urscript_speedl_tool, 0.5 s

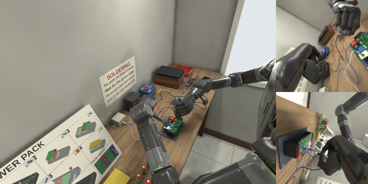R 152 583 637, -87 48 6, -10 -5 -99, 0, tips 17 37 106, 19 53 108, 6 45 63, -11 43 56, -22 42 51. L 23 534 618, -13 86 49, -49 37 -79, 6, tips 17 -32 106, 18 -62 108, 6 -43 74, -10 -40 66, -22 -38 59. Base. Camera 1487, -4 56 83, 100 7 0

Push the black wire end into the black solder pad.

speedl(in_tool([-0.004, 0.002, 0.037, -0.05, -0.27, -0.09]), a=5) # right
rq_move(255) # right
set_thumb([0.000, 0.000, 0.000]) # right
set_index([0.000, 0.000, 0.000]) # right
set_middle([0.000, 0.000, 0.000]) # right
set_ring([0.000, 0.000, 0.000]) # right
set_little([0.000, 0.000, 0.000]) # right
speedl(in_tool([0.000, 0.000, 0.000, 0.00, 0.00, 0.00]), a=5) # left
rq_move(241) # left
set_thumb([0.000, 0.000, 0.000]) # left
set_index([0.000, 0.000, 0.000]) # left
set_middle([0.000, 0.000, 0.000]) # left
set_ring([0.000, 0.000, 0.000]) # left
set_little([0.000, 0.000, 0.000]) # left
set_base([0.000, 0.000, 0.000])
